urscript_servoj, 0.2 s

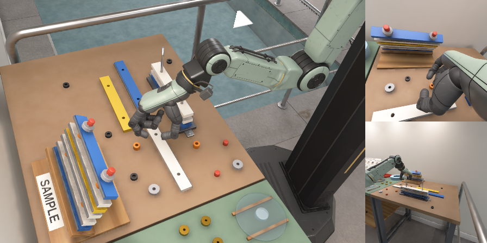R joints -9 6 109 1 -74 32, 626 134 86, 9 36 -93, 97 -26 -1, 16, tips 22 31 129, 23 81 130, 8 52 90, -13 48 80. Torso joints 684. Base. Camera 733 692 812, -20 -63 -75, -98 20 9
servoj([-0.1631, 0.1125, 1.9093, 0.0238, -1.2918, 0.5578])
rq_move(219)
set_thumb([0.022, 0.031, 0.129])
set_index([0.023, 0.081, 0.130])
set_middle([0.008, 0.052, 0.090])
set_ring([-0.013, 0.048, 0.080])
set_torso([0.684])
set_base([0.000, 0.000, 0.0000])

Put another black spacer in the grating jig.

servoj([-0.2490, 0.1600, 1.7381, -0.1025, -1.1658, 0.7323])
set_thumb([0.022, 0.031, 0.128])
set_index([0.023, 0.082, 0.130])
set_base([0.000, 0.000, 0.0001])
